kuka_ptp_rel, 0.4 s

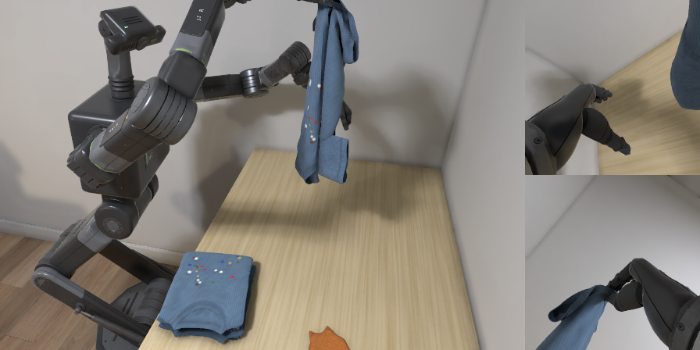R joints 133 25 -70 85 46 -73 56, 555 -67 663, 82 10 -57, 56 6 82, 0, tips 15 36 124, 21 51 126, 5 51 127, -12 47 122, -28 49 109. L joints 93 28 -58 89 56 -99 48, 589 136 274, 0 0 -100, -100 0 0, 96, tips 15 12 123, 21 -106 124, 4 -106 125, -13 -107 122, -28 -104 102. Torso joints 239. Base. Camera 535 -976 791, -11 84 -54, 99 12 -1

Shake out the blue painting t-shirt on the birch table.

R: PTP_REL {A1 -0.12, A2 0.12, A3 0.01, A4 -0.07, A5 0.01, A6 0.16, A7 -0.08}
L: PTP_REL {A1 0.04, A2 -0.20, A3 -0.10, A4 -0.26, A5 -0.07, A6 0.05, A7 -0.04}
SET_base({forward 7.9, left -27.7, turn_left 6.06})
